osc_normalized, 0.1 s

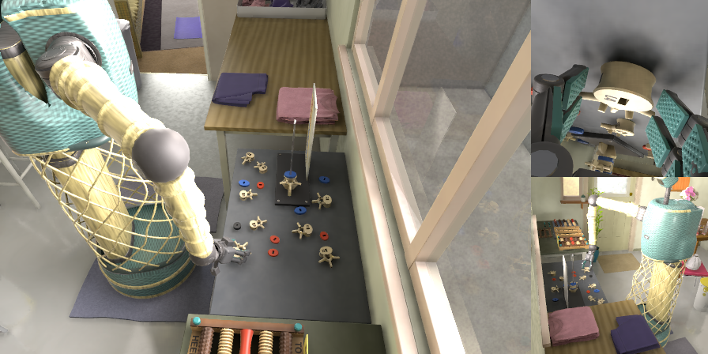R 493 -512 32, 50 41 -76, -64 77 0, 72. Base. Camera 462 -1223 1171, 13 68 -72, 98 -19 0

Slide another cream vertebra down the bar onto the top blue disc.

[0.000, 0.001, 0.003, 0.005, 0.010, 0.014, 0.18, 0.000, 0.000, 0.000]
